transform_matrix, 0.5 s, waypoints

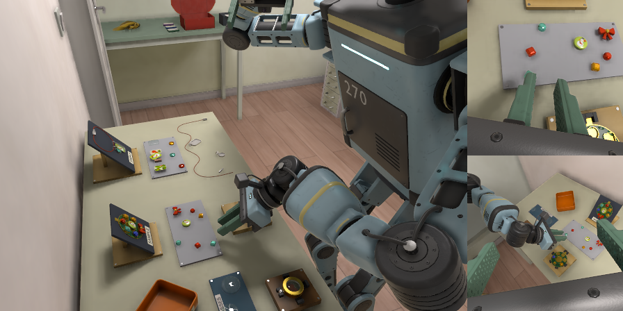R 350 -124 1253, 43 73 -53, 85 -52 -2, 110. L 488 71 849, 69 -20 -69, -27 -96 0, 22. Camera 625 614 1429, -24 -79 -56, -96 29 0
right matrix: 0.291 0.852 0.434 0.350 0.439 -0.522 0.731 -0.124 0.850 -0.022 -0.526 1.253; gripper: 0.110
left matrix: 0.665 -0.274 0.695 0.488 -0.186 -0.962 -0.201 0.071 0.723 0.005 -0.690 0.849; gripper: 0.022

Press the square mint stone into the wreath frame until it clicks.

right matrix: 0.295 0.852 0.432 0.350 0.439 -0.523 0.731 -0.124 0.849 -0.026 -0.528 1.253
left matrix: 0.593 -0.519 0.615 0.516 -0.352 -0.855 -0.382 0.083 0.724 0.010 -0.690 0.837
